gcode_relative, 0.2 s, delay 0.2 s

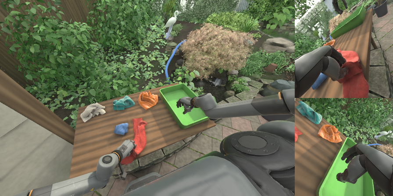R 440 -399 174, 0 0 -100, 100 0 0, 45, tips 16 16 124, 26 77 125, 6 78 125, -15 78 121. L 339 6 42, 14 -15 -98, -62 75 -21, 2, tips 18 -40 121, 25 -58 124, 6 -59 124, -13 -55 121. Base. Camera 125 -27 746, 64 -23 -73, -33 -94 0

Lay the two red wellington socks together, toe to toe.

T1 G91 G1 X0.0 Y0.0 Z0.0 A0.0 B0.0 C0.0 S45.1
T2 G91 G1 X2.4 Y-2.2 Z-4.7 A1.2 B0.8 C0.0 S0.0
